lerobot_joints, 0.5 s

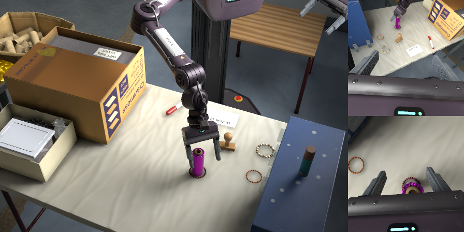R joints 95 51 -108 67 -48 -2 -69, 698 -397 851, 51 -2 -86, -5 -100 0, 82. L joints 88 61 -58 108 -64 33 -99, 494 95 1138, 16 -82 -55, -97 -23 6, 110. Torso joints 646. Camera 1508 -808 1958, -66 25 -71, 36 93 -1
{"right_j1.pos": 94.5, "right_j2.pos": 50.7, "right_j3.pos": -108.3, "right_j4.pos": 66.8, "right_j5.pos": -48.3, "right_j6.pos": -2.4, "right_j7.pos": -68.9, "right_grip.pos": 74, "left_j1.pos": 88.2, "left_j2.pos": 60.9, "left_j3.pos": -57.6, "left_j4.pos": 107.5, "left_j5.pos": -64.3, "left_j6.pos": 33.4, "left_j7.pos": -99.1, "left_grip.pos": 100, "t1.pos": 646.2}

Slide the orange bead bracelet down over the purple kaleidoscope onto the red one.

{"right_j1.pos": 93.2, "right_j2.pos": 38.3, "right_j3.pos": -111.7, "right_j4.pos": 57.4, "right_j5.pos": -42.2, "right_j6.pos": 9.3, "right_j7.pos": -81.1, "right_grip.pos": 74, "left_j1.pos": 88.3, "left_j2.pos": 60.9, "left_j3.pos": -57.5, "left_j4.pos": 107.6, "left_j5.pos": -64.4, "left_j6.pos": 33.5, "left_j7.pos": -99.0, "left_grip.pos": 100, "t1.pos": 645.7}
